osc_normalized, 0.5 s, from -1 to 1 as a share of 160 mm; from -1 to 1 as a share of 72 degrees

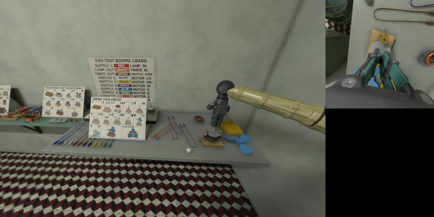R 718 -333 155, 0 1 -100, 100 -6 0, 11. Base. Camera 142 0 557, 89 1 -46, 1 -100 0

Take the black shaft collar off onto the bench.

[-0.303, -0.042, 0.042, 0.001, 0.002, -0.385, 0.86, 0.000, 0.000, 0.000]
